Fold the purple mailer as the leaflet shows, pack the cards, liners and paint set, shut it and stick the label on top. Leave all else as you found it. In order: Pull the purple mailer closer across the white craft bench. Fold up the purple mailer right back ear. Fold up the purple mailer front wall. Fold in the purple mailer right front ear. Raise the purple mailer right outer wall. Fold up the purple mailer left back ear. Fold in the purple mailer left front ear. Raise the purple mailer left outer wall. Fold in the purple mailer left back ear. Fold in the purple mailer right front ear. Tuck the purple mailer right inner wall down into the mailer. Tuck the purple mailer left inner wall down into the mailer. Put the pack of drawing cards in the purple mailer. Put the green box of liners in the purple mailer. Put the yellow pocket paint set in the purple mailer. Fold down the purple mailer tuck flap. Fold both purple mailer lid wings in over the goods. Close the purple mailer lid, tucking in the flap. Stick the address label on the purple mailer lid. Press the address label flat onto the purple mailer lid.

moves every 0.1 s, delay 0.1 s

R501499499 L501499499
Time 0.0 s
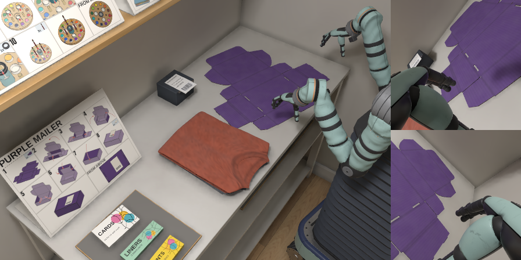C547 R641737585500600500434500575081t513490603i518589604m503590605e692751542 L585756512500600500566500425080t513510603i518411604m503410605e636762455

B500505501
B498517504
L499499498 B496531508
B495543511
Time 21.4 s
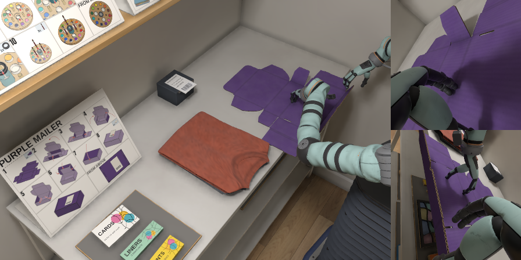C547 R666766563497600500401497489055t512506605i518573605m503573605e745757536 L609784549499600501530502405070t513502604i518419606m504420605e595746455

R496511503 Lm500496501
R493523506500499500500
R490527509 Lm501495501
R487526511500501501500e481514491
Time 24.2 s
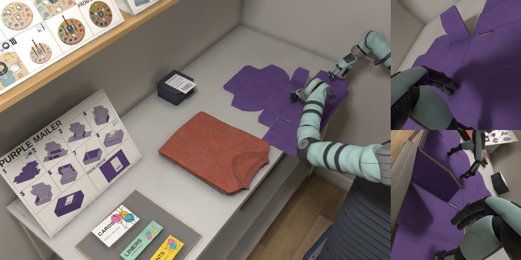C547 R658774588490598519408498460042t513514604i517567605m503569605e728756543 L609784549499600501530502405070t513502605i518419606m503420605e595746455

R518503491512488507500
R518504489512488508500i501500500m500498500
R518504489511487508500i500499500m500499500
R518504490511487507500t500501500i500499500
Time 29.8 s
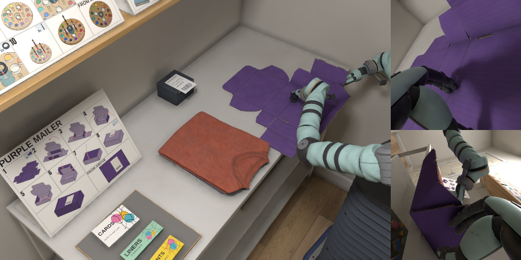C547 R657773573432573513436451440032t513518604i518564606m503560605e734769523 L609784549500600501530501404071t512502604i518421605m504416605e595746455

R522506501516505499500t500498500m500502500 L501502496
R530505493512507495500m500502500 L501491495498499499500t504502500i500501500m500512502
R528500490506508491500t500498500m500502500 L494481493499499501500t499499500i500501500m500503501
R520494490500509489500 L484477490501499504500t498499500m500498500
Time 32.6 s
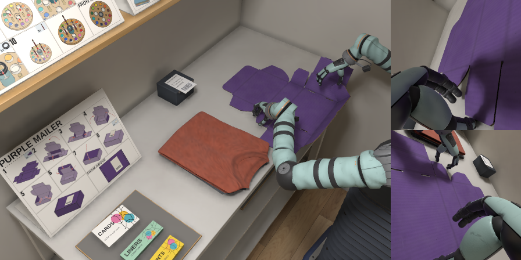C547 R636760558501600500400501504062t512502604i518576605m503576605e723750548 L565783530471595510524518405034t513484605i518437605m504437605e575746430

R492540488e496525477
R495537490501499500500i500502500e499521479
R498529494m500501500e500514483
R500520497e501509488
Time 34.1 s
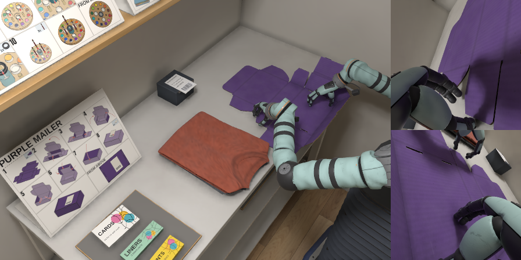C547 R632784553499600501400499503071t512497604i518580605m504580604e722763535 L565783530471595510524518405034t513484605i518437605m504437605e575746430

Rm499501502
hold
Rt501502500
R501505499m499502502
R499504497499501498500 L500499502
R497503496499502498500t501502500 L500499504500501500500
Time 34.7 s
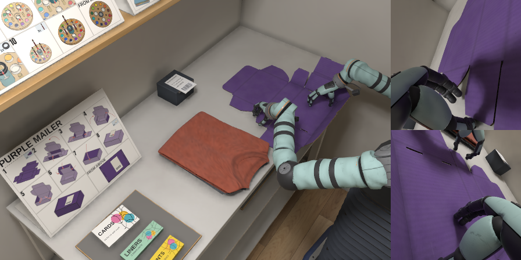C547 R632784553499600501400499503070t512498604i518580605m503580605e722763535 L565783530471595510524518405034t513484605i518437605m504437605e575746430

R498503498 L501498504
R501503500t500499500m501505501 L500498503500501500500
R503503502m502506501 L500499503
R504504504m502506500 L500499502500501500500
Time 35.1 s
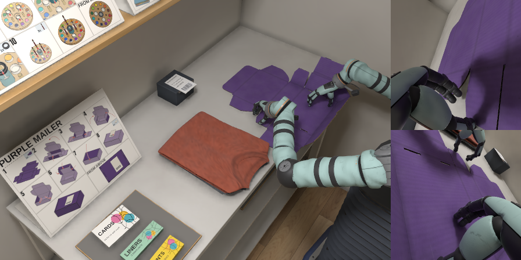C547 R632783553499600501400499505068t513499605i518580605m503578606e721763535 L565783532471595510523517404035t513484605i518437605m504437605e575745432

Rm501506500 L500499501
L500499501
R501503501
Rm498504501
R501502501 L500499499
R501499500 L499500493t501498499
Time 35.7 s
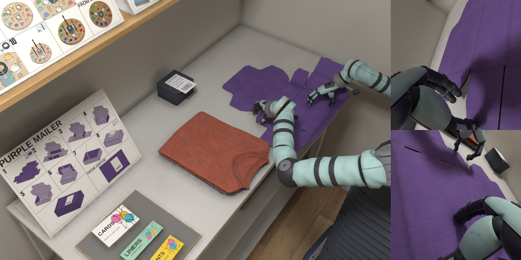C547 R632784554499600500400499504070t513498605i518580605m505581605e722763535 L565783533471595511522517404036t512486605i518437605m504437605e575745432

R501496500m497504500 L499501489
R500496500 L502502490
Rm499499500 L506502493t500502500
Rm501497500 L507502498t500503501
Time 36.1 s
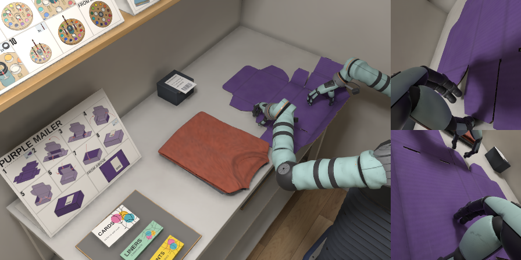C547 R632783554500600500400500505072t513498605i518580605m502584606e722763536 L565783530471595511522518404032t513482604i518437605m504437605e575746429

Rm501496500 L507502504t501505501
L507501507t503505502
L507501506t505504501
L504502504t506503501
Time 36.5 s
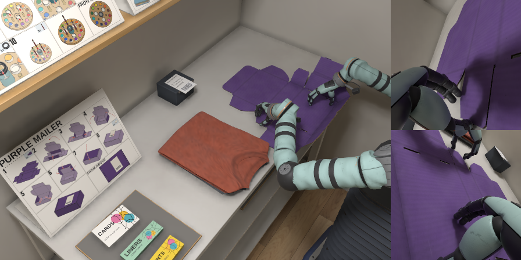C547 R632783554500600500400500505070t513498605i518580605m503581606e722762536 L567783531471595510522517404035t508484604i518437605m504437605e576746431

R500500499 Lt508502501
R500504499 L498500501t509501501
R500507499 L494499501t510500501
R500506499 L492498502t510499501
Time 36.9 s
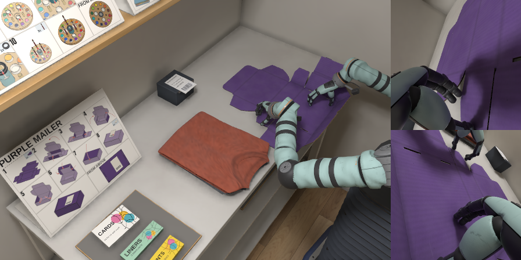C547 R632783554500600500400500505070t513498605i518580605m503581606e722763536 L568783532471595510522517404037t508487604i518437605m504437605e576746432

L492498503t507497500
R501505500 Lt505496500
R501505500m501501501 Lt502495499
Lt500495499
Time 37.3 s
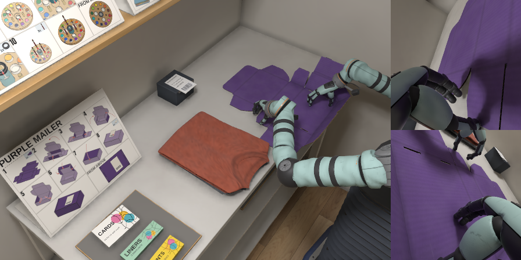C547 R632784554499600501400499505070t513498604i518580605m503580605e722763535 L565782533471595510522517404039t517488605i518437605m504437605e575745432

Lt499494499
L499500500
Rt499501500 L497500497501500501500t498494500
R501505499500500500500 L495499495502500501500
R502505498503500503500m501502502 L497499496t498498500
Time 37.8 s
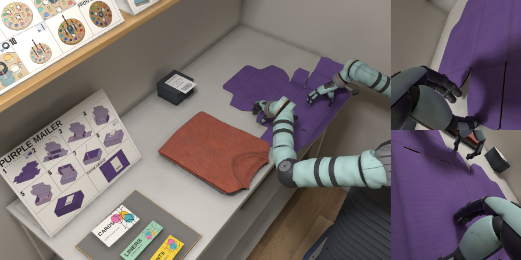C547 R632784554499600500400499505070t513497604i518580605m503580604e722763535 L564783532470595511522518404034t516483604i518437605m504437605e575745432

R502505498505500506500t499502500 Lt498502500
R503505498506500508500 Lt498503500
R503505498506500507500m501503501 L501499501
R502505499503500504500e505508488 L503499505t499502500
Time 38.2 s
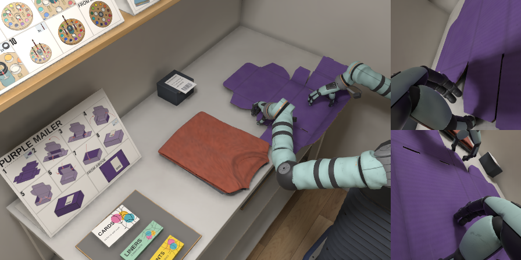C547 R632784553491599507401490505071t513497604i518580605m504580606e725765532 L563783531470595512522519404033t514483604i518437605m504437605e575745430

R500505500t500502501m501502500 L505497509
R499505500498499498500 L505492509501501502500
R499505501497499496500 L506487508501503503500
R500505501496500495500 L507486508500504502500t503497500
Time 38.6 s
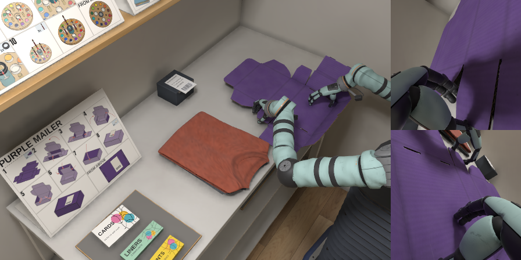C547 R632784553488599509401488505071t512497604i518580605m504580606e726767530 L564781534469594513521520404037t510487604i518437605m504437605e576745433

R500505500495500494500t500503500 L508487509498505500500t505496500e497488510
R500505500495499494500 L510490512494507496500t506495500
R501505501495499495500t501504500m500502500 L512492516491508493500t507495500
R501505501497500497500 L516490518491510494500t507495500
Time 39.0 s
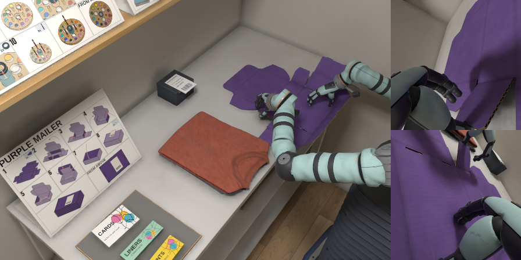C547 R632784553498600503400497505071t512497604i518580605m504581606e722764534 L567776538471595511513516402037t509487604i518437605m504437605e574740437

L520489519492512496500
L522493521493511498500t507494500
L521496521495509499500
Rt501501501 L520501521497505499500t502498500
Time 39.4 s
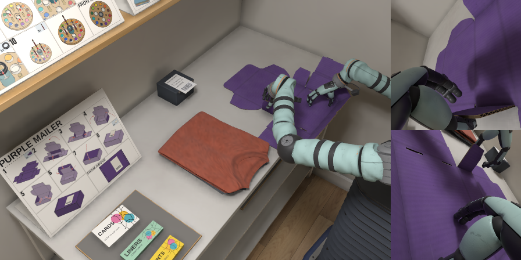C547 R632784554499600501400499505069t513499604i518580605m504581605e722763535 L575773546478598503497503400033t515483604i518437605m504437605e577732449

Rm500501501 L518506520t501499500
L516509518t500499500
L512507513t499500500
L504492503501499500500
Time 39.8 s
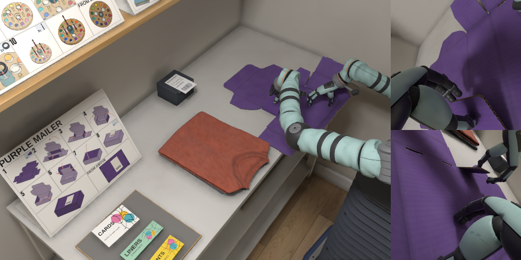C547 R632784554499600501400499505069t513499605i518580605m504581605e722763535 L583776555479598501493500400033t516482604i518437605m504437605e585731458

L496474494502498500500t498501500
Rt500500499 L493463486502498500500
Rm499501502 L496462480501498500500t498503500i500498500m500498500
L508477470501497498500t499503500e479498478
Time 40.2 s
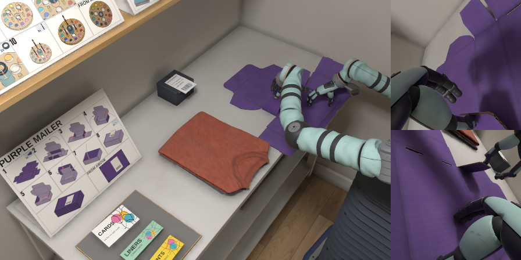C547 R632784554500600501400499505069t513499605i518580605m504581605e722763535 L583767553479598503495502400034t514483604i518437605m504437605e582728456

L521493462500496496500t499504500i500497500m500497500
Rt500500501 L527503458500496495500t499504500
Rm499501501 L529507457500496494500i500498500m500497500
Rt500499500 L529508457499496494500t500503500i500498500
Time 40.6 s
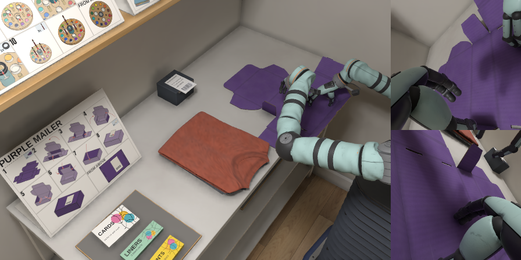C547 R632784554498600501400498505069t513499604i518580605m504581605e722763535 L591762538483598504500504400040t513487605i518434605m504434605e574731445

Rt500499500 L530508458499496495500t500503500i500497500m500497500
L530508458500496495500t500503500i500497500m500497500
L530508458500496494500t500503500
L530508458499496494500t500503500i500497500m500497500
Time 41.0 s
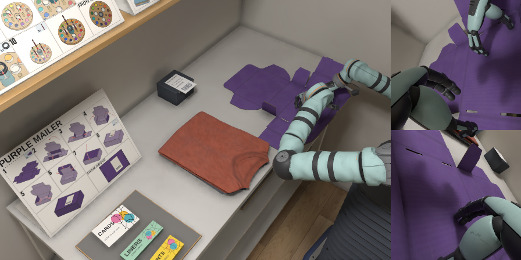C547 R632784553499600501400499505070t512498605i518580605m503580605e722763535 L604765520490599504507505400046t513490605i518431605m503431605e572738433

L529508459499496495500t500503500
L526507464499497496500t500503500i500497500m500497500
L520505472499498496500
Rt501499499m500502501 L511503484
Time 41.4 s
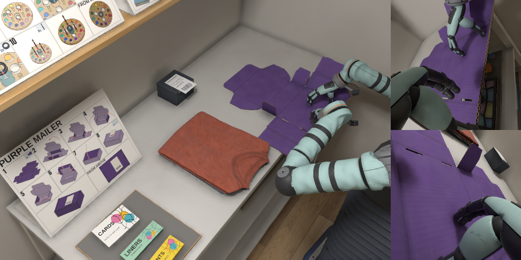C547 R632784553499600501400499505069t512499605i518580605m503580605e722763535 L617769502497600504513505401052t512493605i518428605m503428605e573745424

Rt501498499
hold
hold
hold
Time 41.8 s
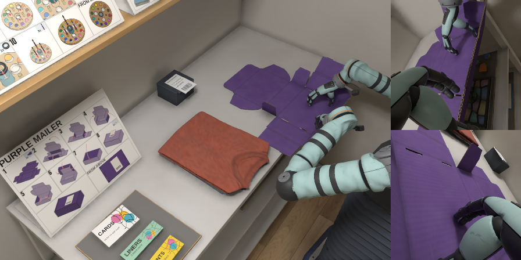C547 R632784554498600501400498505071t513497604i518580605m504581605e722763535 L619770498499600504514504401054t512494605i518427605m503427605e573747422

Rt500500501m499502501 L500501500
L495509504
Rt500501501 L489518508500501500500
L484523512501501500500
